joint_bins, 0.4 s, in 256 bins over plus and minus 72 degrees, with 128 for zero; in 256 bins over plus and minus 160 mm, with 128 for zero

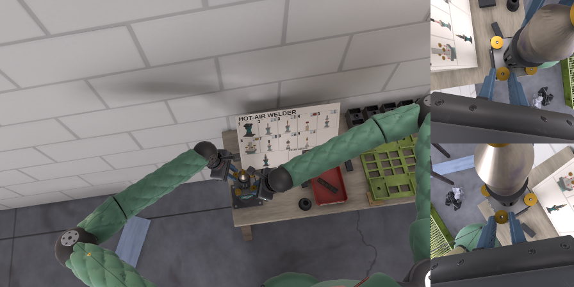R joints 75 38 -107 127 46 -58 43, 561 7 232, 23 35 -91, 85 -53 1, 23. L joints 76 42 -101 109 95 -60 -61, 643 67 233, -22 -36 -90, -85 53 -1, 23. Torso joints 891. Camera 209 124 1621, 39 -2 -92, -32 -94 -11

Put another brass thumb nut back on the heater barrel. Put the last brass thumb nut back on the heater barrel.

128 128 128 128 128 128 128 29 128 128 128 128 128 128 128 28 128
